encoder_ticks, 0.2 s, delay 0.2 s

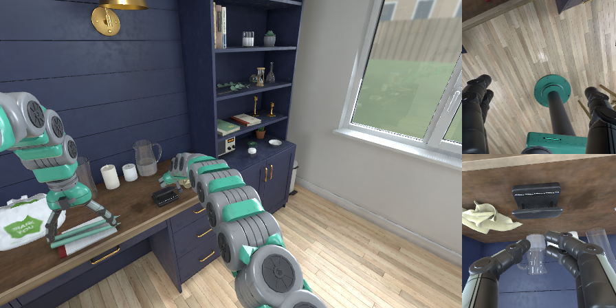R joints -22 22 6 10 16 10 -116, 957 65 152, 66 33 -68, -43 90 1, 19, tips 0 -21 145, 12 16 146, -12 16 146. L joints 5 6 2 20 -3 27 90, 568 273 295, 0 0 -100, 8 -100 0, 126, tips 0 75 145, 12 -74 147, -12 -74 147. Camera 39 -22 760, 86 -21 -46, -24 -97 0
1802,2296,2111,2162,2228,2159,723,19,0,-21,145,12,16,146,-12,16,146,2101,2120,2065,2277,2015,2353,3067,126,0,75,145,12,-74,147,-12,-74,147

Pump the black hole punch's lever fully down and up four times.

1789,2313,2120,2158,2334,2137,607,20,0,-19,145,12,18,146,-12,18,146,2101,2120,2065,2276,2015,2354,3067,126,0,75,145,12,-74,147,-12,-74,147
